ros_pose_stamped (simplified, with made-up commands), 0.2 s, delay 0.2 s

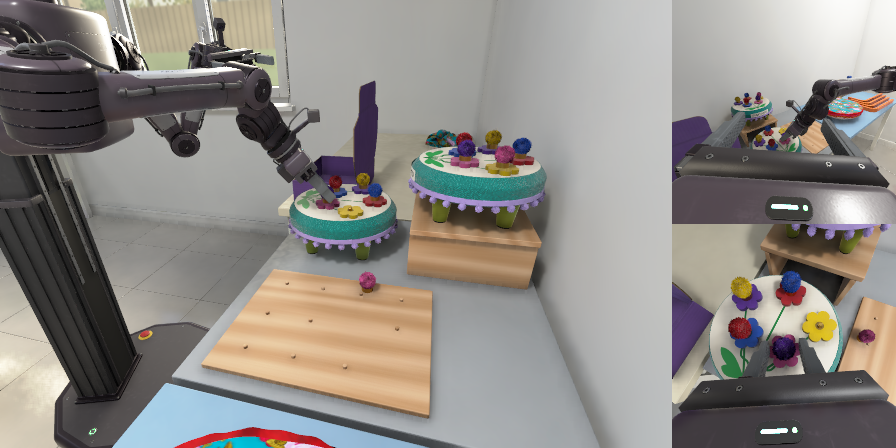R 610 -149 144, 61 9 -79, 14 -99 0, 42. L 445 92 402, 56 -83 -7, -83 -55 -12, 110. Base. Camera 564 -860 414, 8 89 -44, 99 -10 -2
right_pose: {position: {x: 0.6100, y: -0.1490, z: 0.1441}, orientation: {x: -0.942, y: -0.068, z: -0.326, w: 0.023}}
right_gripper: {position: 0.0417}
left_pose: {position: {x: 0.4451, y: 0.0918, z: 0.4019}, orientation: {x: 0.625, y: -0.381, z: 0.619, w: 0.284}}
left_gripper: {position: 0.1100}
base: {forward: 0.0000, left: 0.0000, turn_left: 0.000}

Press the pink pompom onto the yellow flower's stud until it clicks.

right_pose: {position: {x: 0.6026, y: -0.1660, z: 0.1877}, orientation: {x: -0.942, y: -0.061, z: -0.328, w: 0.020}}
left_pose: {position: {x: 0.4449, y: 0.0921, z: 0.4020}, orientation: {x: 0.625, y: -0.381, z: 0.619, w: 0.283}}
